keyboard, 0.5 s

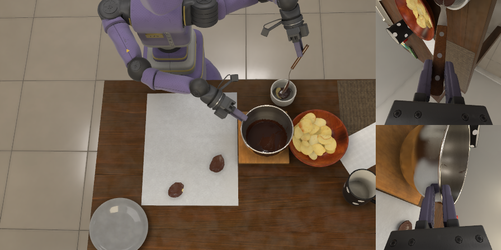R 47 1641 667, 78 43 -45, 37 -90 -21, 10. L 247 1585 876, 25 68 -69, 30 62 72, 17. Camera 1762, -8 93 37, 100 8 0

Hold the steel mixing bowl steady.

R> x1 L> r5 x17
